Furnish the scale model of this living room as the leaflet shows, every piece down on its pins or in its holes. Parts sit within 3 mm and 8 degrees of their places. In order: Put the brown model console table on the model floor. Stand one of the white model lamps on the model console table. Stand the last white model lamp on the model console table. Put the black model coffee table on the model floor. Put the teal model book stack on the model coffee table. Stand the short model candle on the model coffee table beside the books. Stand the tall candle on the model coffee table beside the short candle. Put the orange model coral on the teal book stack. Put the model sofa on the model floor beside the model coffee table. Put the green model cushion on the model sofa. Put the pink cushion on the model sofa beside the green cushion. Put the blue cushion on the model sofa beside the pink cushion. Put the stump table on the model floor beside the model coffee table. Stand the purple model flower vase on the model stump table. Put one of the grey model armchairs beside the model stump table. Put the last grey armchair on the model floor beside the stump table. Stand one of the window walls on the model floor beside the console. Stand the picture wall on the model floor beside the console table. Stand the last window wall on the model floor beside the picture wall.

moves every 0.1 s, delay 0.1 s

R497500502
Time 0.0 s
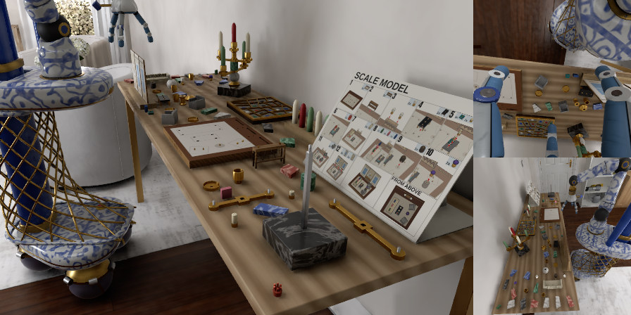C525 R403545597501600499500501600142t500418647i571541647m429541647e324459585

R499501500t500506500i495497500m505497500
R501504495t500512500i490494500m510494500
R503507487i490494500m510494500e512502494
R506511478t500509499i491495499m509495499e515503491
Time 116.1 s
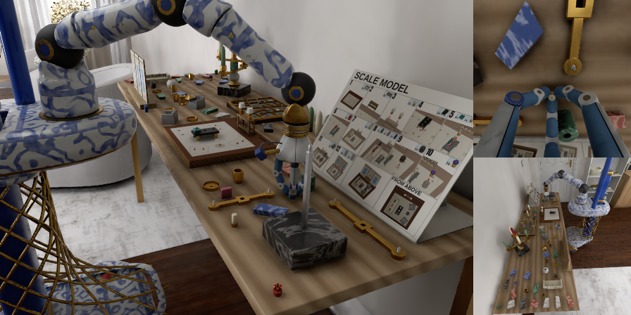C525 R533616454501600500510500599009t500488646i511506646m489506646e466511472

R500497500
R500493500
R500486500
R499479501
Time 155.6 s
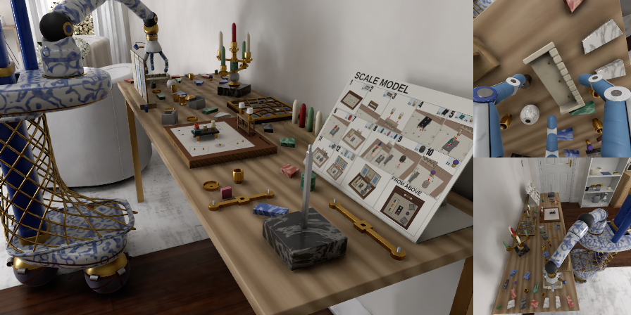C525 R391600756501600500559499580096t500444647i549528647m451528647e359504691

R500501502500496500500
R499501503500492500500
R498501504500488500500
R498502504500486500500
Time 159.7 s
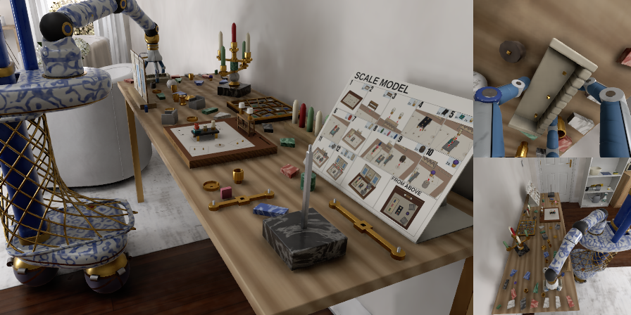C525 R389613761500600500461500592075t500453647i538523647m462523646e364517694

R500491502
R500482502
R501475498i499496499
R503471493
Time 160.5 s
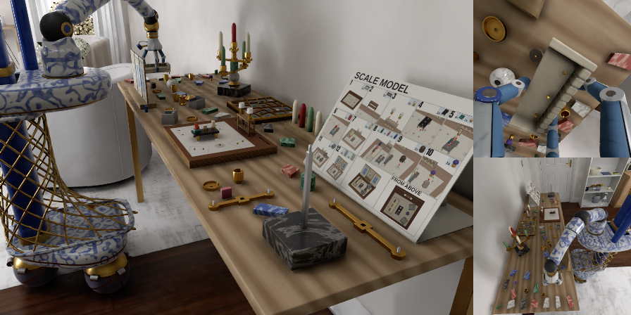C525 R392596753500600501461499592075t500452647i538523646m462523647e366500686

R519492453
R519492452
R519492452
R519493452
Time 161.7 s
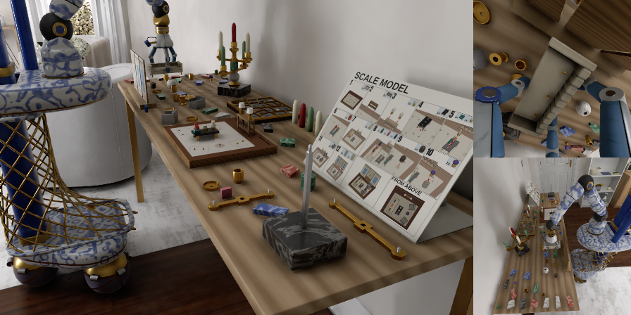C525 R418585688500600501461499592075t500452647i538522647m462523646e373469646

R519493452
R519495452
R518499453
R518502454
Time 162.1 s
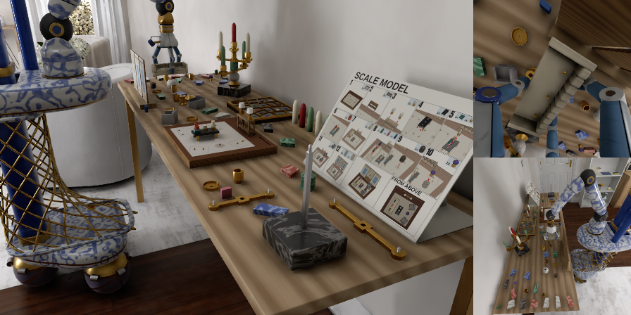C525 R427582666500600501461499592075t500452647i538522647m462523646e372465636

R519505452
R519507452
R518508453
R518508453
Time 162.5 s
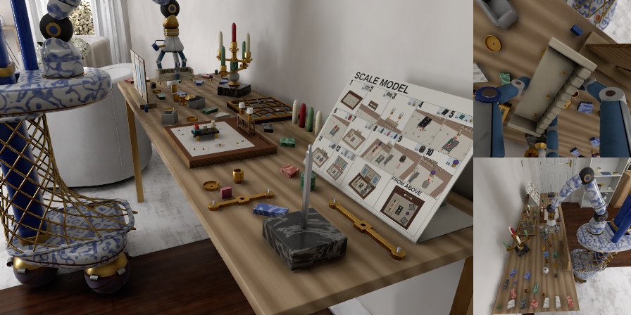C525 R435584644500600500461500592075t500452647i538522647m462523646e376465627

R519508453
R519508453
R518508453
R518508453499500499500
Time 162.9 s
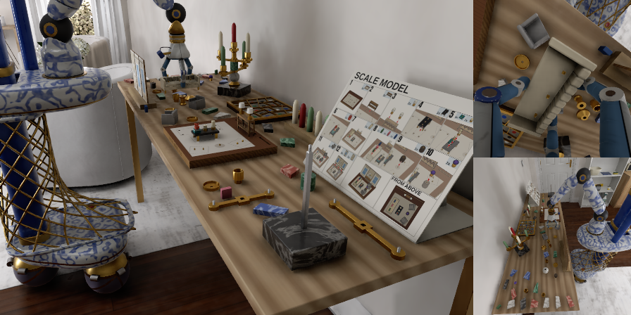C525 R444587622500600500461500592075t500452647i538522647m462523646e381469618

R519508452
R519508452
R518508452
R518508453
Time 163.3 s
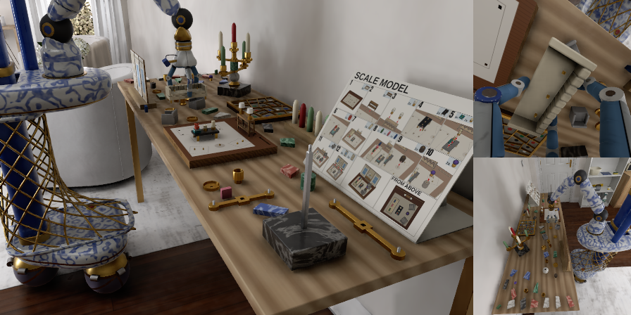C525 R452591600500600500461500592075t500452647i538522647m462523646e387474607

R518508453
R518508453
R516509456
R514512461
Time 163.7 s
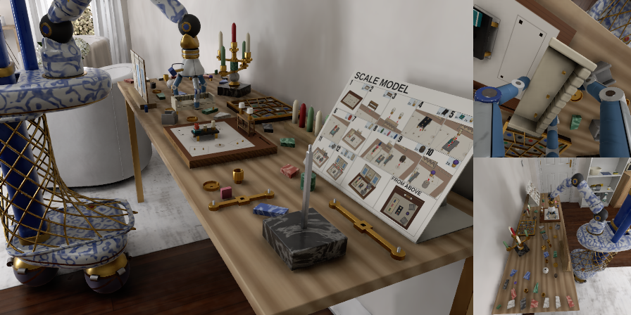C525 R461595578500600500461500592075t500452647i538522647m462523646e393483596

R511514471
R507516481
R502514490
R500511498
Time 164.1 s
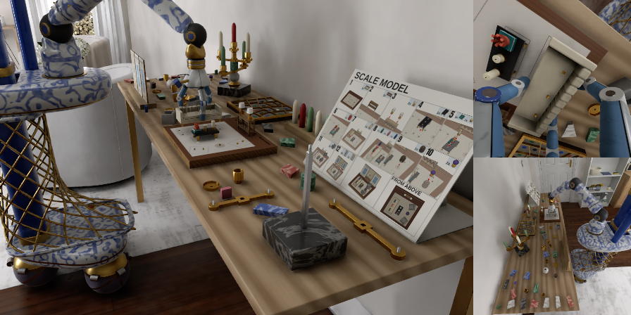C525 R466601564500600500461500592075t500452647i538522647m462523646e397493588

R498507501
hold
hold
R498499502
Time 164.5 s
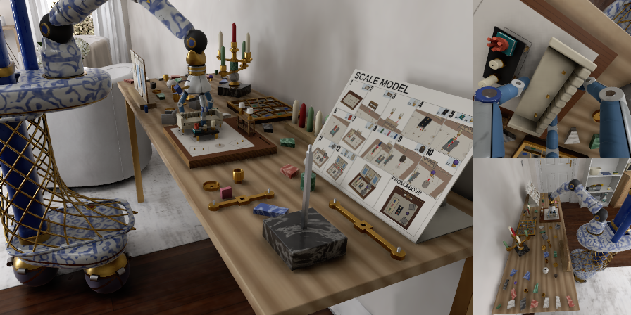C525 R467604563500600499461501592075t500452647i538522647m462523646e398495587

hold
hold
hold
R497500502
R496500502
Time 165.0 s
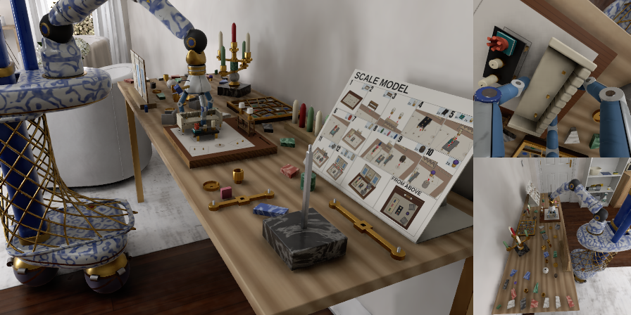C525 R467604563501600499461501592075t500452647i538522647m462523646e398495587

hold
R498499501
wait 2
R498502501
R498504501499500500500
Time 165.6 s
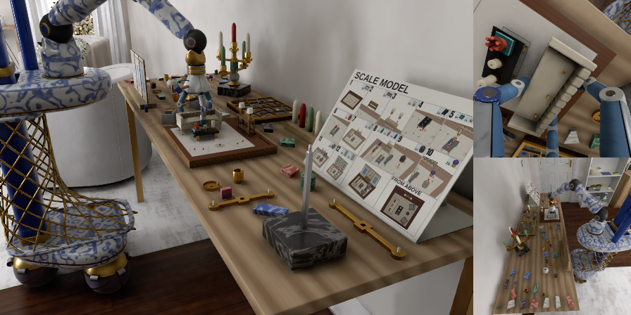C525 R466604563501600499461501592075t500452647i538522647m462523646e398495588

R498505501
R497506502
R497505502
R498504501
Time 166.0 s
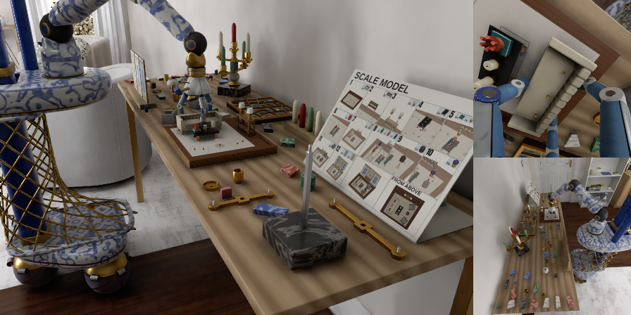C525 R466607563500600499461501592075t500452647i538522647m462522646e399496588

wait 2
Rt500505499m500497500
Rt500502500i500499500m500499500
Rt500499500i501500500m499500500
Rt500499500i501501500m499501500
Rt500498500i502501500m498501500
Rt500498500i503501500m497501500
Rt500496500i505503500m495502500
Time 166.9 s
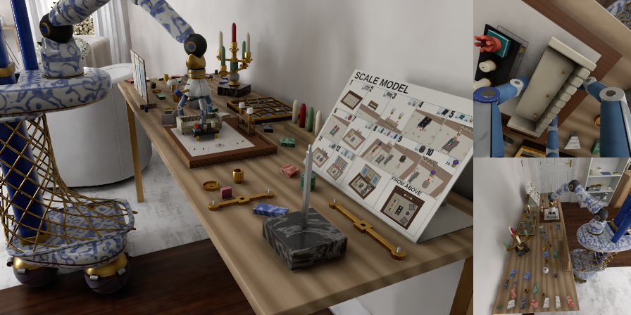C525 R466608563500600499461501592078t500450647i539523647m461523646e399497588

Rt500494500i508504500m492504500
Rt500497500
hold
hold
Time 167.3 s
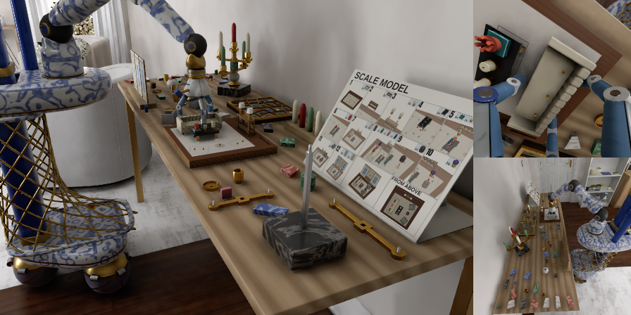C525 R466608563500600499461502592092t500445647i547527647m454527646e399497588

hold
R498498501
R498494501
R498487501
R498479502
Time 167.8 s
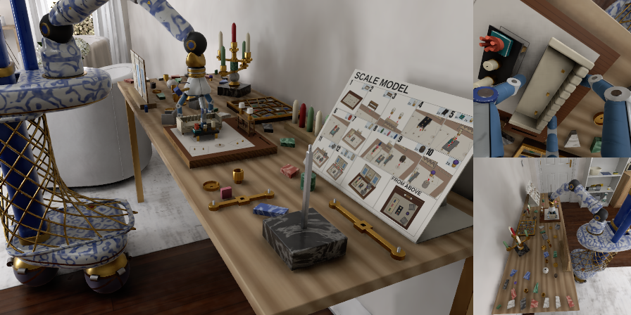C525 R466606563500600498461502592093t500445647i547527647m453527646e399496588

R498472504500502500500e502501501
R499469508500504500500
R500470514501508499500
R500474517501512498500
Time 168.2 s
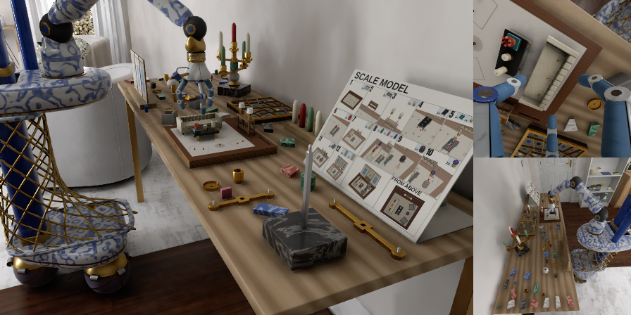C525 R467593566501600499465502594093t500445647i548527647m453527646e396489591

R501478521502515498500
R502480525502517498500
R502481526502518498500
R502481526503518498500
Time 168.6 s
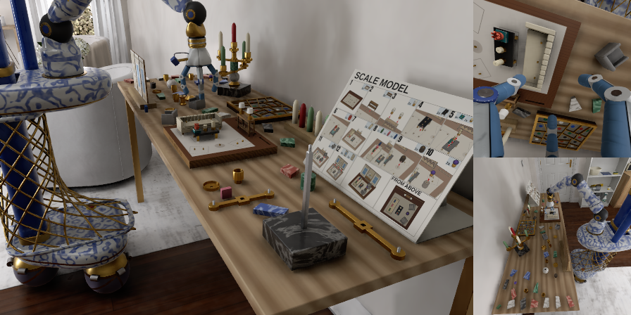C525 R469583575504600501489500599093t500445647i548527647m453527646e393482597

R502481525503517498500
R502481526503517498500
R502481526503518499500
R502481526503518499500
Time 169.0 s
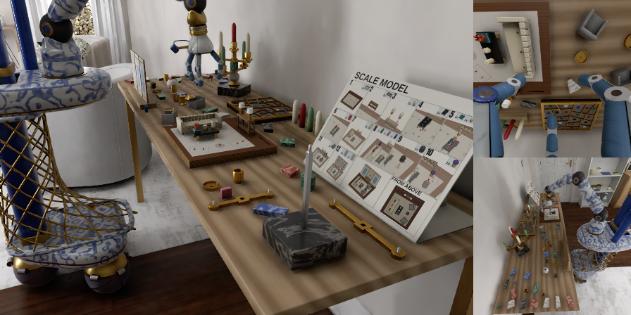C525 R471574586508600504516495599093t500445647i548527647m453527646e390477603

R502481525503517498500
R502481525503517498500
R502481526504517499500
R502481526504518499500
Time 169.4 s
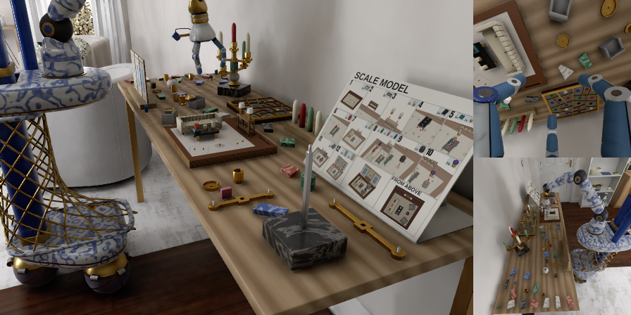C525 R473566597512599506542490590093t500445647i548527647m453527646e387473609

R502481525504518499500
R502481526504517499500
R502482526504517499500
R502481525504517499500
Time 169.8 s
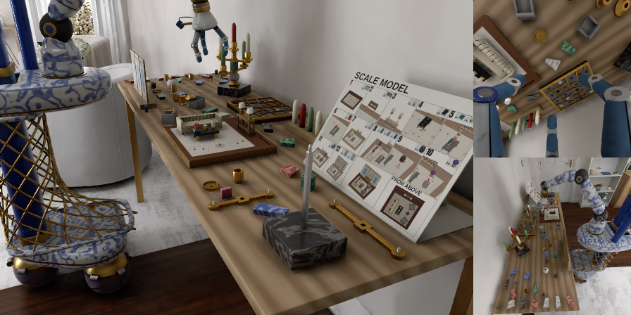C525 R475557609515598508565484574093t500445647i548527647m453527646e384471615

R502481526505518499500
R502482526505517499500
R502481525505517499500
R502481525505517500500
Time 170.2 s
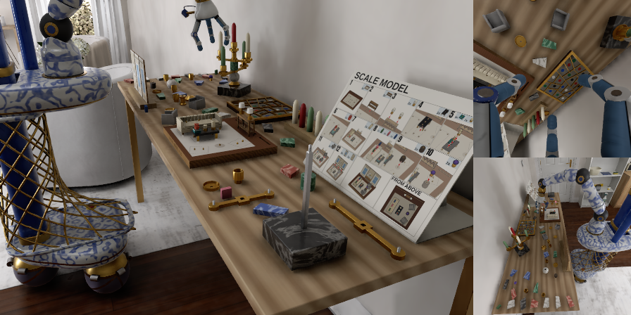C525 R477548620519598511582478553093t500445647i548527647m453527646e382469620

R502482526505517500500
R502482526505517500500
R501481526506517500500
R501482526506517500500
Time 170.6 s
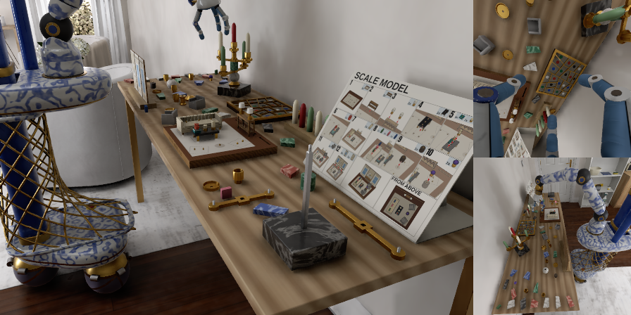C525 R479539631523597513593475527093t500445647i548527647m453527646e380468624

R501484523505515500500
R501486519504513500500
R500491514503509500500
R499495509502505499500
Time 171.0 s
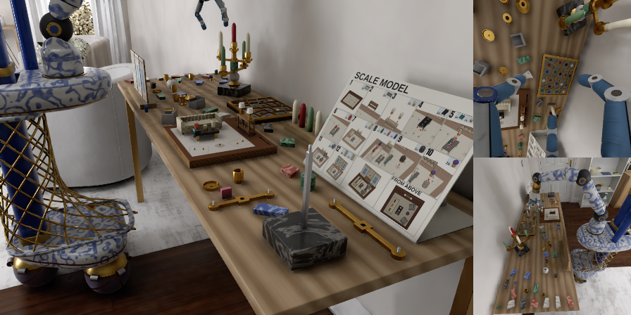C525 R481532640525596515596474504093t500445647i548527647m453527646e379468628

R498498505
R498500502501501500500
hold
hold
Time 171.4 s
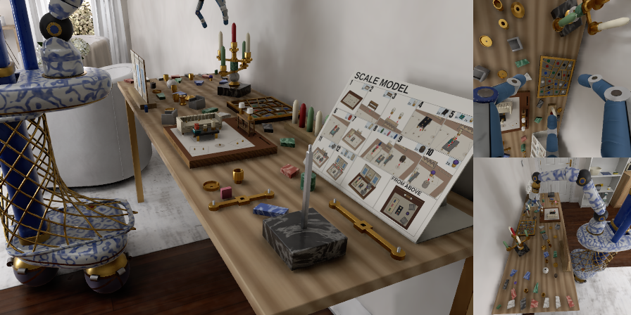C525 R481531642526595516596473501093t500445647i548527647m453527646e379468629

R497500501
hold
R497501501
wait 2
B500501500
B503505506
B509513516
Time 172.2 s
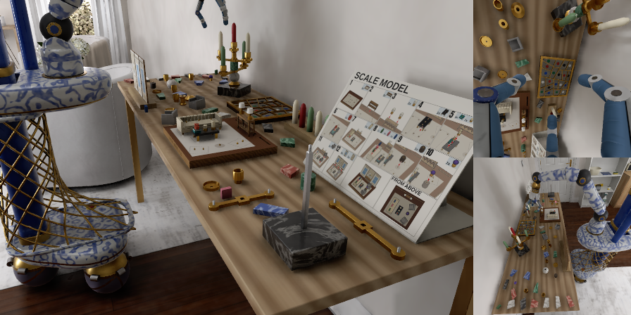C525 R481531642526595516596473501093t500445647i548527647m453527646e379468629

B516523526
B522532536
B526539546
B529545553
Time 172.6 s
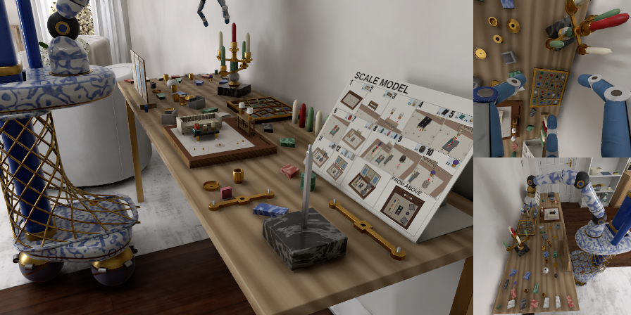C525 R480532665525595518596473508093t500445647i548527647m453527646e379467645

B531549558
B533552562
B534554563
R502503497500500500500 B533557563
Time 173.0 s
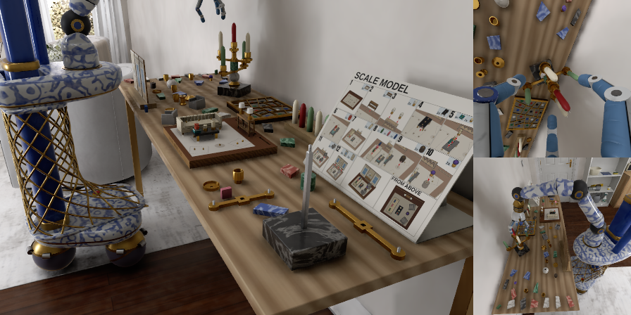C525 R471531718522595522593473524093t500445647i548527647m453527646e376467680

B533553559
B531545553
R497498499 B526539546
B521532538
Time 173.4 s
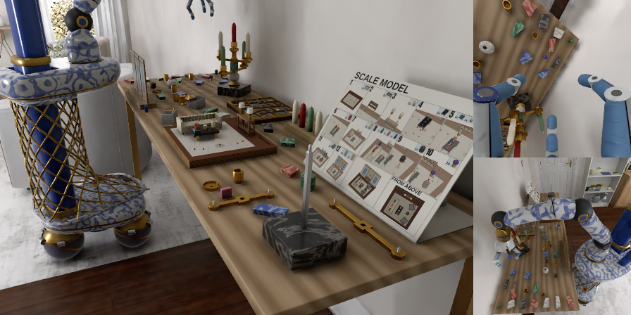C525 R452532772517595525587474541093t500445647i548527647m453527646e370470718

B517525529
B511516519
hold
hold
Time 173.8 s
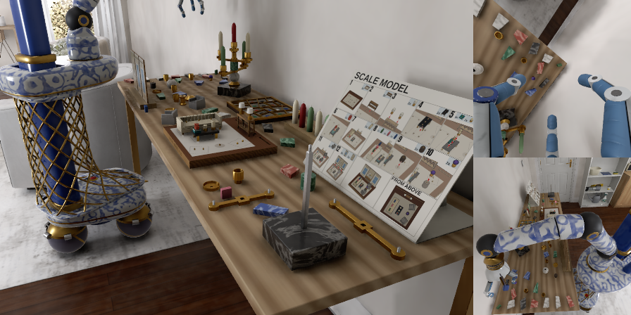C525 R439531798515595527583473549093t500445647i548527647m453527646e362470736

hold
hold
hold
hold
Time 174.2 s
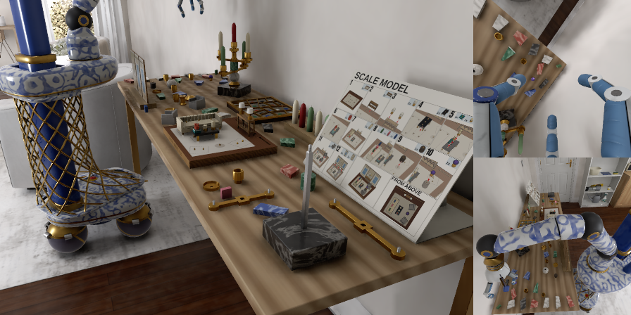C525 R439531798515595527583473549093t500445647i548527647m453527646e362470736

R501504501501502500500t500502500i498499500m502499501
R503509503501504501500t500508500i493496500m507496501
R506515505502508502500t500512500i489494500m511494500
R509520508504512502500t500511500i489494500m510494500
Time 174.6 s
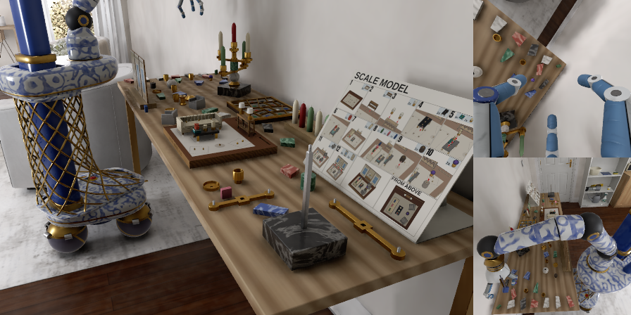C525 R439533798515595527584473547089t500447647i546526647m454526647e362471736

R510525510505515503500t500512500i489494500m510494500
R511528511505516504500t500512500i489494500m510494500
R511529511506516504500t500513500i489494500m511494500
R512529511506517504500t500513500i489494500m511494500
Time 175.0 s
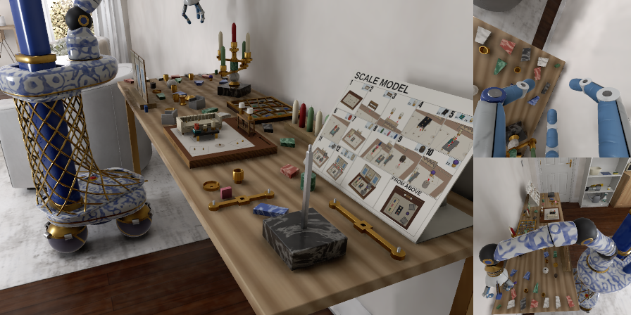C525 R444543802516594530594476525060t500463647i533519647m467519647e366475740

R512529510506517504500t500512500i489494500m511494500
R512529511506516504500t500506500i495497500m505497500
R512529511506517504500t500504500i495497500m505497500
R512529511506517504500t500504498i496498498m504497498
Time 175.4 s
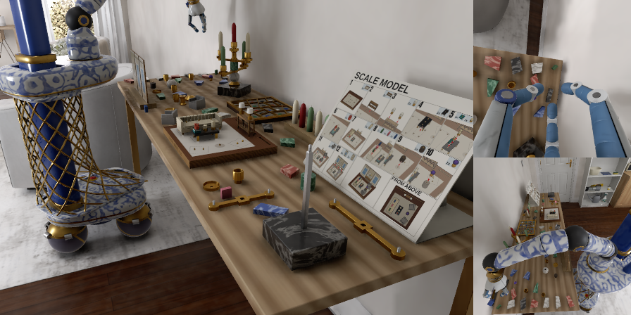C525 R449556807518592534598481498033t500477647i521512647m478513647e370482744

R512530511506516504500t500510496i489493495m511493495
R512530511507516505500t500501500i499499500m501499500
R512529511507516505500t500498501
R512529511506516505500t500495502
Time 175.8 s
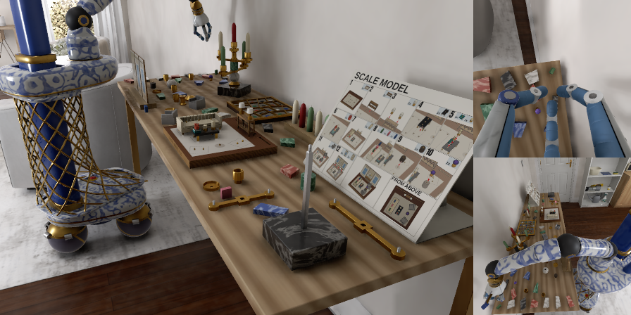C525 R455569812521590538595490472017t500484645i514508644m485508644e375490749

R512529511506516505500
R512529511507516505500
R512529511507516505500
R512530511507516506500
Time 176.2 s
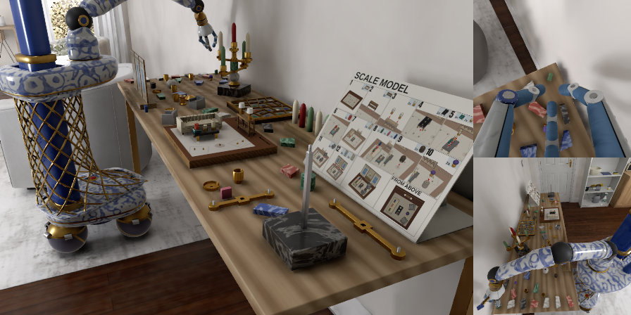C525 R461581817523588541586502449026t500479646i518510646m482510646e380501752

R511530510507514506500
R509529509506512504500
R507526506504509503500
R504523504503505502500
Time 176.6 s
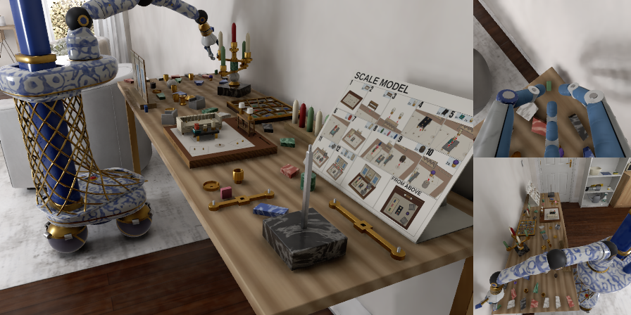C525 R466594822525586544572514432026t500479646i518510646m481510646e385514754

R502517501
R500510500
R500505500
R500503500
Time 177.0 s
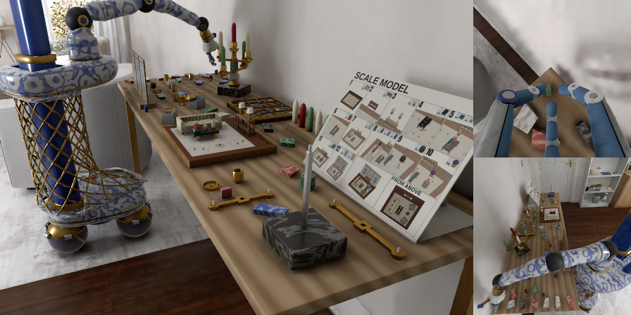C525 R467601823525586545568518429026t500479646i518510646m481510646e386520755

hold
hold
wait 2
R501501500
R502501500
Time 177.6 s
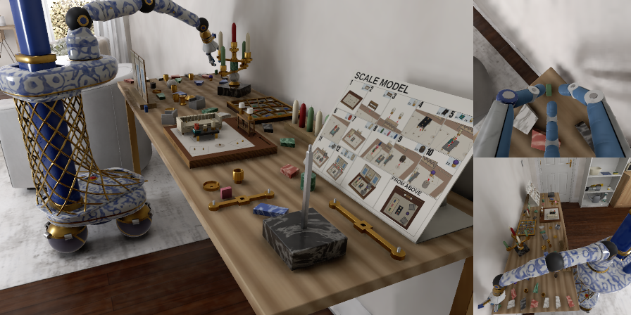C525 R467602823525585545569517429026t500479646i518510646m481510646e386521755

R502502500
hold
hold
R499505500500499500500t500501500i499500500m502499500
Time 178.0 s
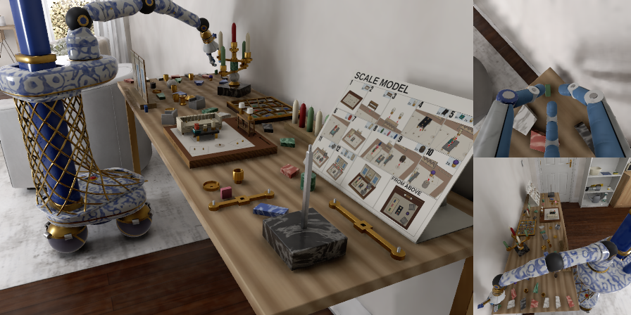C525 R468602823525586545569517429026t500479646i518510646m481510646e387522755

R497510501500498500500t500504499i495497498m506497498
R497515501500498500500t500501500i499500500m501499500
R498519500t500506498i492496497m508496497
R499521500500499500500t500499501i501501501m498501501
